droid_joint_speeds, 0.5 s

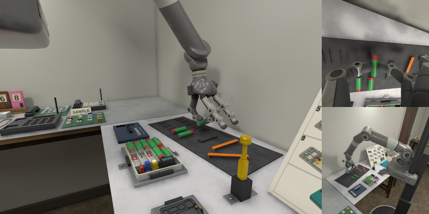R joints -28 68 -22 85 11 38 77, 652 78 44, 2 -17 -99, 7 -98 17, 10, tips 0 -20 158, 30 116 164, 0 14 160, -30 115 166. Torso joints 972. Camera 184 -407 270, 47 85 -24, 87 -49 -3

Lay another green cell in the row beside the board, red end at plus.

[0.35, -0.46, 0.44, 1.08, -0.10, -1.18, -0.69, 1.00, 0.000, 0.000, 0.000, 0.000, -0.009, 0.006, 0.000, 0.000, 0.000, 0.000, 0.000, 0.000, 0.000]
